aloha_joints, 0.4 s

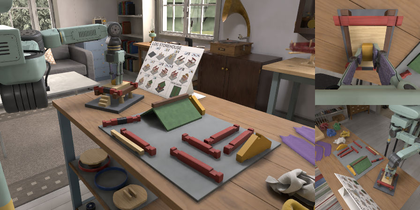R joints -78 104 86 85 76 95 -32, 690 321 917, 0 0 -100, 42 -91 0, 25. Torso joints 617. Base. Camera 112 -749 1253, 58 73 -37, 78 -62 0
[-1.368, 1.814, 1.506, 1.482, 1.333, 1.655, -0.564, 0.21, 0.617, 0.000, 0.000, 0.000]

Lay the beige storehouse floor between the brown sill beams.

[-1.370, 1.807, 1.511, 1.490, 1.339, 1.646, -0.567, 0.12, 0.617, 0.000, 0.000, 0.000]
